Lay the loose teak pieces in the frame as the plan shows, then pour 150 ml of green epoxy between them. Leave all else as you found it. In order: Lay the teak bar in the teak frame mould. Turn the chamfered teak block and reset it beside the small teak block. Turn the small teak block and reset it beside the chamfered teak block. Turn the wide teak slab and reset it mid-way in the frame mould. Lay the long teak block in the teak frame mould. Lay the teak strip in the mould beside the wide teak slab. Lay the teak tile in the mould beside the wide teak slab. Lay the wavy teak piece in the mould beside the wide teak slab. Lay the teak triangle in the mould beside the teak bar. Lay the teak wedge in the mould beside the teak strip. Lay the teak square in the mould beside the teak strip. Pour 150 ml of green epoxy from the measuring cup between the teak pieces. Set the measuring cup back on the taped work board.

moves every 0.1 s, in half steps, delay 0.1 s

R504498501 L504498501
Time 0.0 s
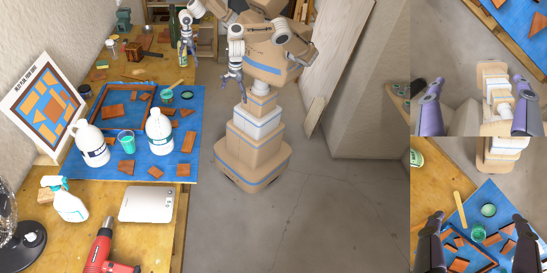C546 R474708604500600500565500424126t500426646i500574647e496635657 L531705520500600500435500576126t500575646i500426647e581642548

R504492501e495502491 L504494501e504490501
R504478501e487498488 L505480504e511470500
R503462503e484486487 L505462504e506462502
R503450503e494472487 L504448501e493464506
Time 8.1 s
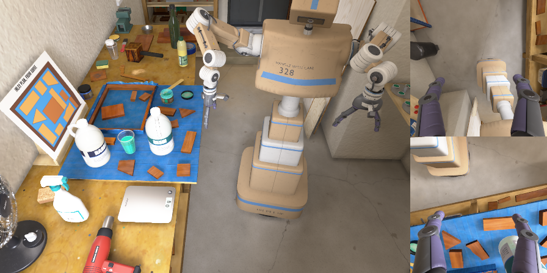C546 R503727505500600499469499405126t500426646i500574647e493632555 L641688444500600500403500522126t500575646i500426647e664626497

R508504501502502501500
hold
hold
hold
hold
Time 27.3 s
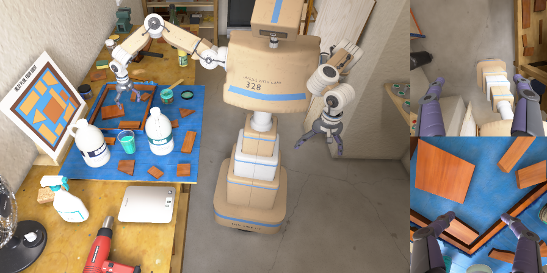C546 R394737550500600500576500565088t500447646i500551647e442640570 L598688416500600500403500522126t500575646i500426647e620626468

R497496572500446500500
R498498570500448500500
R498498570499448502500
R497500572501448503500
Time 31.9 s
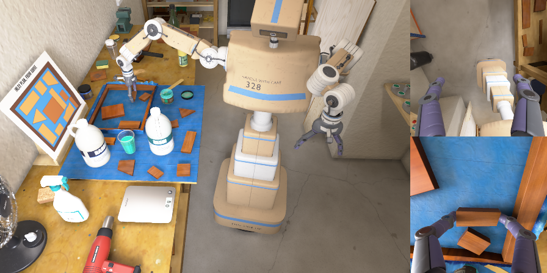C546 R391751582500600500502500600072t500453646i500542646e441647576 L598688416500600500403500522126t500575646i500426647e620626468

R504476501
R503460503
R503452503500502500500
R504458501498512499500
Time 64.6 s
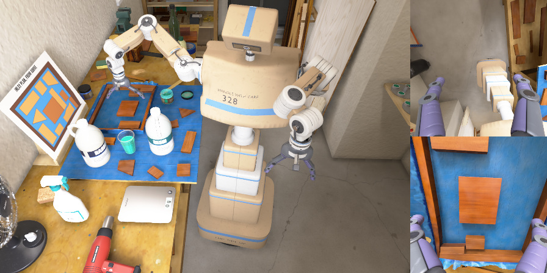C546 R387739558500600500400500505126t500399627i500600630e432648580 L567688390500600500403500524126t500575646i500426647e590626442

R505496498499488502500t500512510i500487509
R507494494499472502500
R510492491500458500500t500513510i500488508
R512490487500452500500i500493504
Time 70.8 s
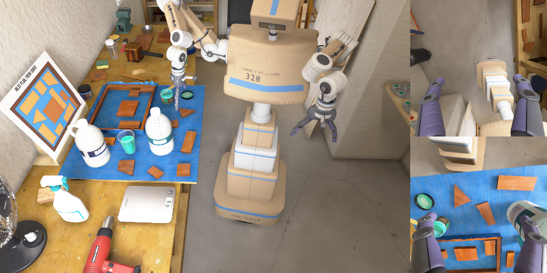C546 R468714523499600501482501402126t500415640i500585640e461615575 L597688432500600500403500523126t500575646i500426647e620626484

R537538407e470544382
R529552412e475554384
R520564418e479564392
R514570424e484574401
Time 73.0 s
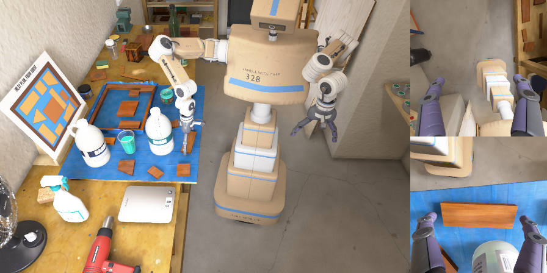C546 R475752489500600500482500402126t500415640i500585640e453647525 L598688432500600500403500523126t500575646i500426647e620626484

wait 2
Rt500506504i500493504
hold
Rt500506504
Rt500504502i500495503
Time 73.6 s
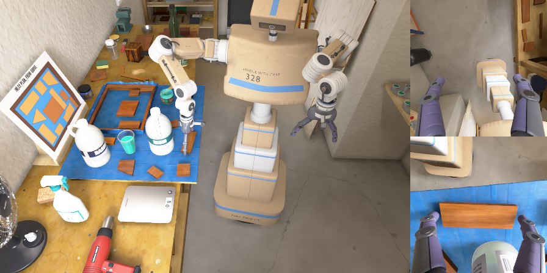C546 R475752489500600500482500402126t500420643i500580643e453647525 L598688432500600500403500523126t500575646i500426647e620626484

Rt500504502i500495503
Ri500495502
Rt500501500i500495502
Rt500507502i500486505
Rt500514504i500476506
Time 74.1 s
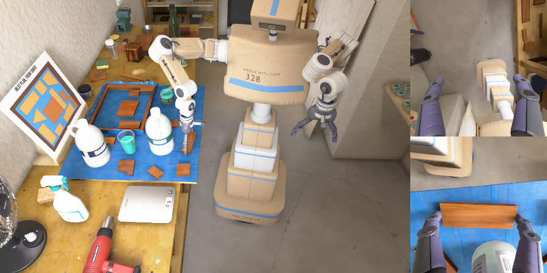C546 R475752489500600500482500402126t500423644i500575646e453647525 L598688432500600500403500523126t500575646i500426647e620626484

Rt500516505i500474506
R503496503t500518506i500472507
R503488503t500520506
R501476503
R502462501
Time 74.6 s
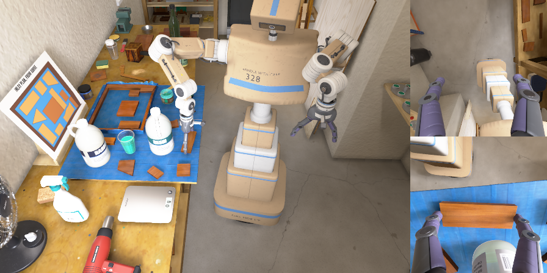C546 R475750489500600500482500402126t500424645i500575646e453645526 L598688432500600500403500523126t500575646i500426647e620626484

R504450501
R505438504
R509432510
R533438531500502500500
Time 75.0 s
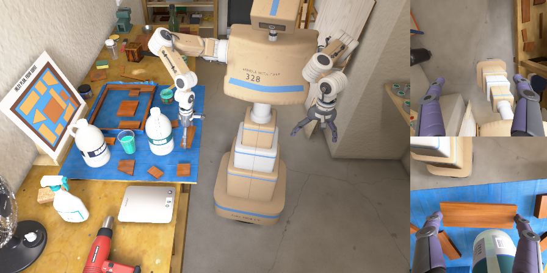C546 R476738490500600499482499402126t500424645i500575646e453638531 L598688432500600500403500523126t500575646i500426647e620626484

R547452555
R516470578
R473484593502502501500e454512576
R443494593
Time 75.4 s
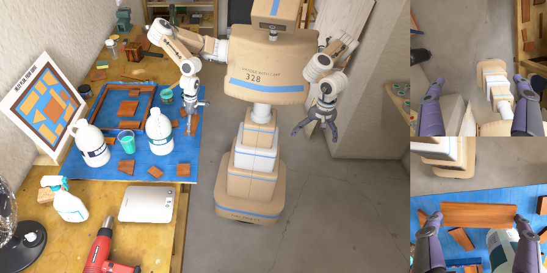C546 R478731505499600499480499402126t500424645i500575646e449635543 L598688432500600500403500523126t500575646i500426647e620626484

R430496588
R425496584502502501500e459538608
R425496580e473538610
R433498570502502501500e483540595
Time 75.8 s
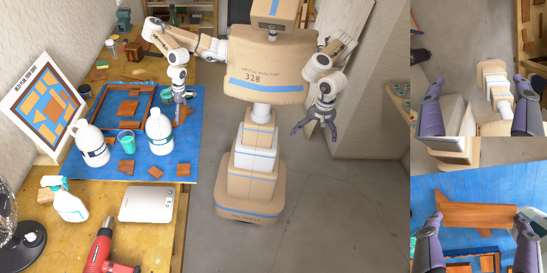C546 R462731522500600499479499402126t500424645i500575646e439645568 L597688432500600500403500523126t500575646i500426647e620626484

R440498564e492538583
R441496560e506516571
R438498563e523478572
R432498567503502503500e540444566
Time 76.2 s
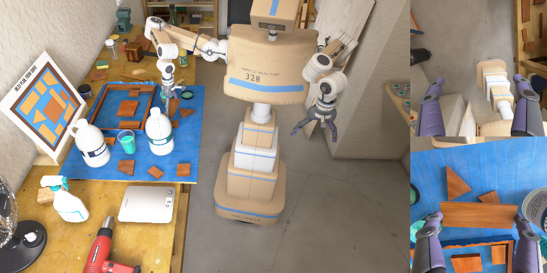C546 R450731535501600499479499402126t500424645i500575646e440648586 L598688432500600500403500523126t500575646i500426647e620626484

R425496573e543446558
R421494574501502503500e537464552
R417496577499502502500
R419498577500502500500
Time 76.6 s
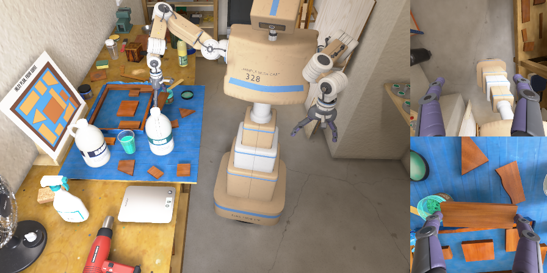C546 R433731550500600499478499403126t500424645i500575646e449639598 L598688432500600500403500523126t500575646i500426647e620626484

R417498577502502501500
R418496575501502503500
R421498574501502503500
R420498576
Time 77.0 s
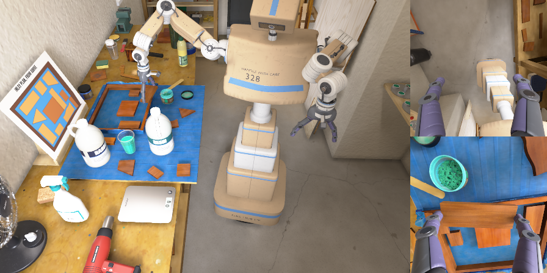C546 R415732566500600499476499403126t500424645i500575646e451638601 L598688432500600500403500523126t500575646i500426647e620626484

R421500574
R419502573501502503500
R416504574
R422508572502502501500
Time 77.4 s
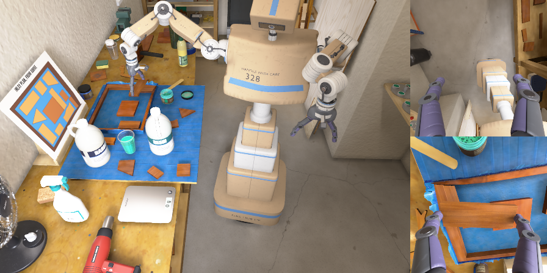C546 R397732582500600499475499403126t500424645i500575646e448641597 L598688432500600500403500523126t500575646i500426647e620626484

R438518559
R458528539
R480526518
R496518505
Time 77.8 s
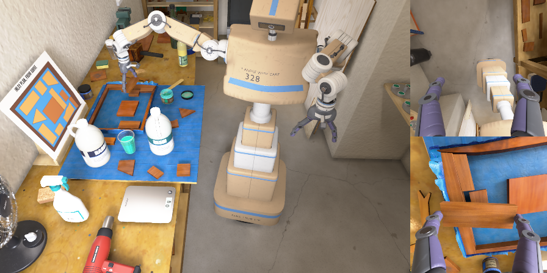C546 R387737591501600500475500403126t500424645i500575646e442647592 L597688432500600500403500523126t500575646i500426647e620626484

hold
hold
R504498500
hold
R504498501
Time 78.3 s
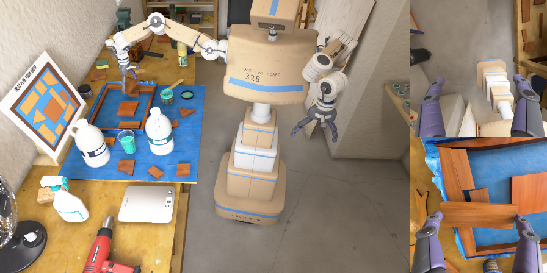C546 R387739591500600500475500403126t500424645i500575646e442649592 L598688432500600500403500523126t500575646i500426647e620626484

hold
B501498502
B507489512
B517477527
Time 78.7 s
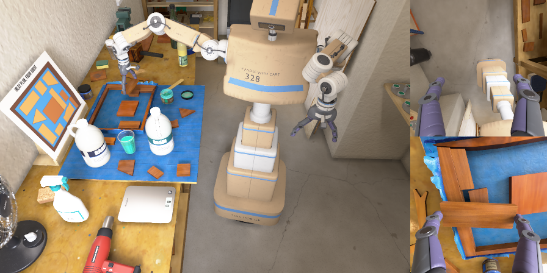C546 R385738588500600500476500403126t500424645i500575646e439649589 L598688432499600500402499522126t500575646i500426647e619626484

B525466540
B531458549
B531458549
B528462544
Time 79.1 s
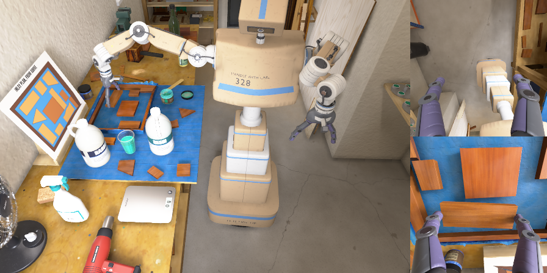C546 R363740554500600500489500401126t500424645i500575646e418650562 L594688427500600501400500509126t500575646i500426647e610626482

B521470534
Rt500520506i500473507 B511484519
hold
hold
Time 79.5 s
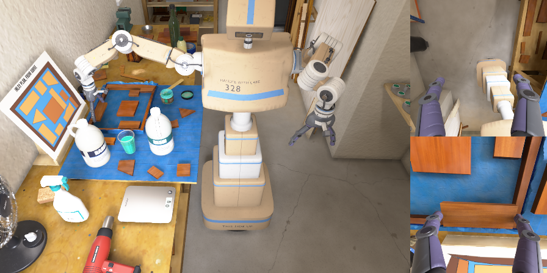C546 R355739536500600500496500400126t500425645i500576646e409648549 L595688424500600500400500502126t500575646i500426647e607625481

hold
hold
hold
hold
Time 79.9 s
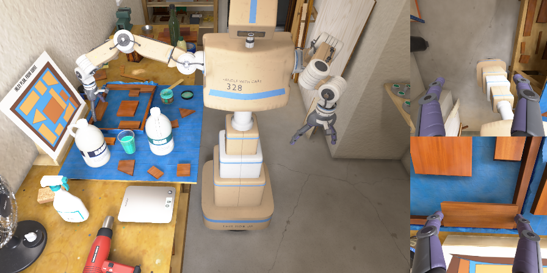C546 R355739536500600500495500400126t500425646i500576645e409650548 L595688425500600500400500502126t500575646i500426647e606626481

hold
R505498504
R500518504
R498538506
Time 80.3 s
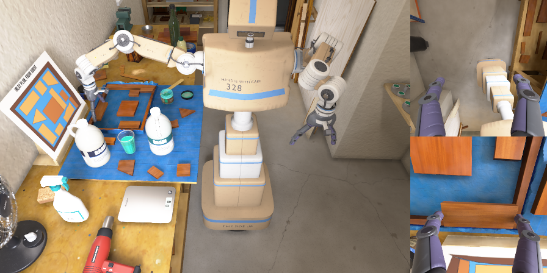C546 R355741537500600500495500400126t500425646i500576645e408651548 L595688425500600500400500502126t500575646i500426647e606626481

R498544506
R500538504499502502500
R503526503
R504516501
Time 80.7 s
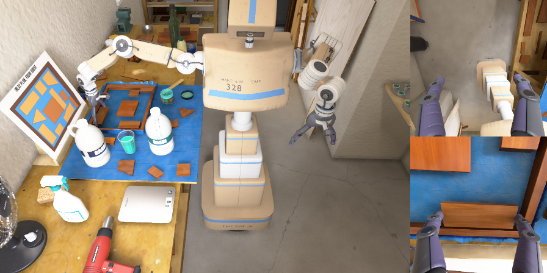C546 R354749537500600500495500400126t500425646i500576645e407656549 L595688425500600500400500502126t500575646i500426647e606626481

R504508501
R504504501
R503500503
hold
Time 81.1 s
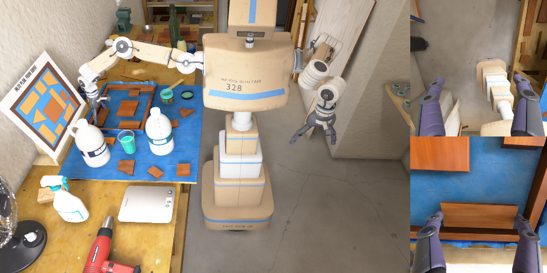C546 R354751537500600500495500400126t500425646i500576645e407657549 L595688425500600500400500502126t500575646i500426647e606626481

hold
Rt500509503i500486505
Rt500499500i500499500
Rt500498499i500502499
Rt500496498i500504498
Rt500494497i500505497
hold
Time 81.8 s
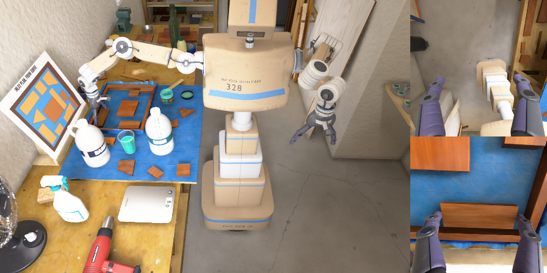C546 R354751537500600500495500400126t500421644i500580644e407657549 L595688425500600500400500502126t500575646i500426647e606626481

Rt500498498i500501499
Ri500499500
Rt500501500
hold
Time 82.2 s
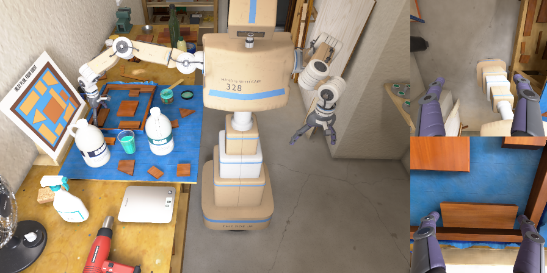C546 R354751537500600500495500400126t500418642i500581642e407657549 L595688425500600500400500502126t500575646i500426647e606626481

R504490501
R504480501
R503466503
R503454503
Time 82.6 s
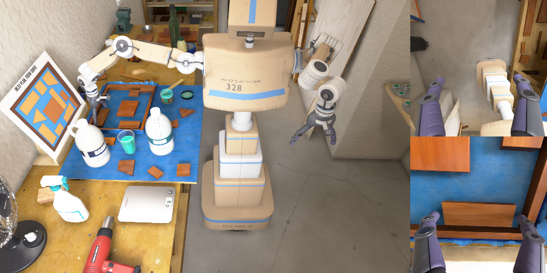C546 R354748537499600500495500400126t500419642i500581642e407655549 L595688425500600500400500502126t500575646i500426647e606626481

R503450503
R504458501
R504470501
R502482501
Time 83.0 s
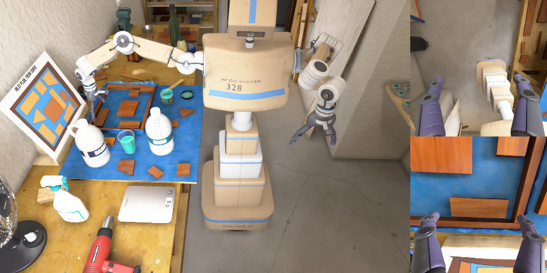C546 R354740537499600500495500400126t500419642i500581642e409650549 L595688425500600500400500502126t500575646i500426647e606626481

R501490503
R503494503
hold
hold
R506496490500486500500
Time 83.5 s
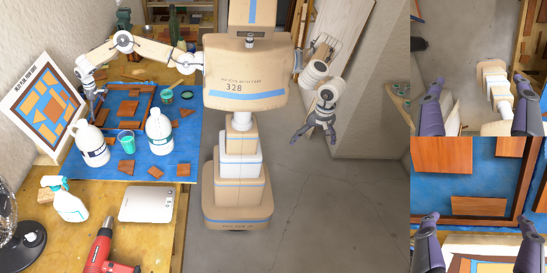C546 R354739537500600500495500400126t500419642i500581642e409650549 L595688425500600500400500502126t500575646i500426647e606626481

R512494477500472500500t500503502i500495503
R514492465500462500500t500499500i500501500
R515492458500454500500t500503501i500495502
R515492457500450500500t500499500i500501500
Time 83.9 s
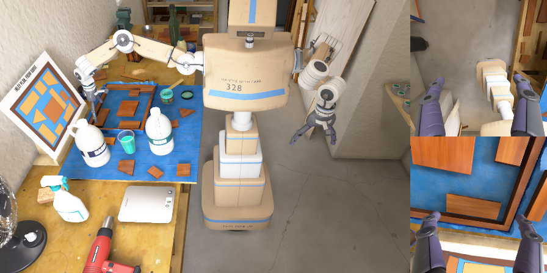C546 R356738531500600500516500401126t500419643i500579644e409647546 L595688425500600500400500502126t500575646i500426647e606626481

R518494455498448499500
R515494457498450499500i500502499
R515494457500450500500
R516496455500450500500
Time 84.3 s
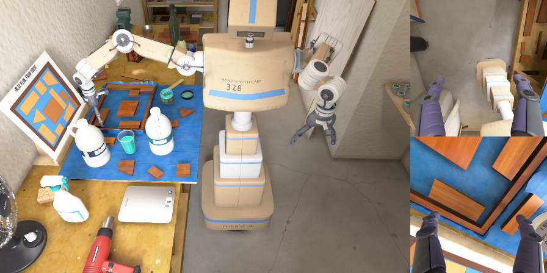C546 R359737521500600500552500414126t500419643i500580644e410645540 L595688425500600500400500502126t500575646i500426647e606626481

R516498455500450500500
R517498457498450499500
R518496455497450501500
R516496455497448501500
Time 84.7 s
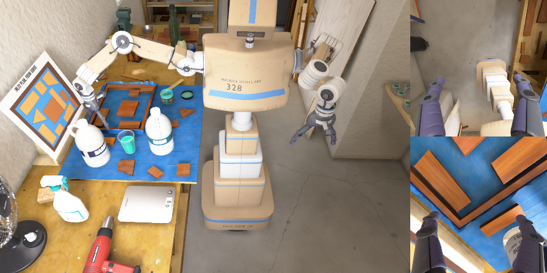C546 R362737511500600500580500440126t500419643i500580643e411643535 L595688425500600500400500502126t500575646i500426647e606626481

R515498457500450500500
R516500455500450500500
R515500457500450500500
R513500467498458499500
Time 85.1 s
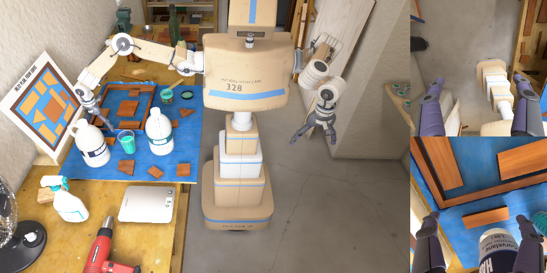C546 R364738501500600500596500473126t500419643i500580643e412642527 L595688425500600500400500502126t500575646i500426647e606626481

R510500474498468499500
R507500483497482501500
R505498493499490502500
hold
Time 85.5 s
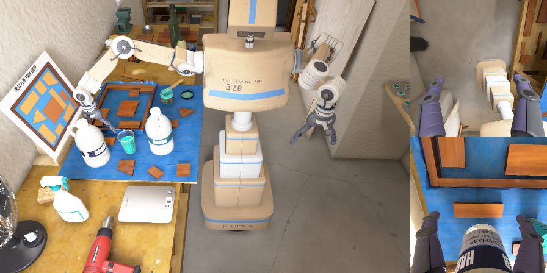C546 R366739496500600500600500492126t500419643i500580643e413642524 L595688425500600500400500502126t500575646i500426647e606626481

hold
hold
hold
hold
R502522505
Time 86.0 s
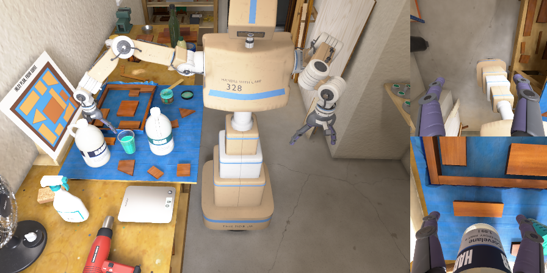C546 R366739496500600500600500494126t500419643i500580643e413642524 L595688425500600500400500502126t500575646i500426647e606626481

R502546505
R502554505
R503544503
R503528503
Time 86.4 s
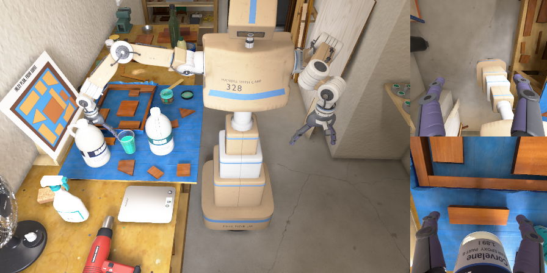C546 R366749496500600500600500494126t500419643i500580643e410649523 L595688425500600500400500502126t500575646i500426647e606626481

R503516503
hold
hold
R503496503
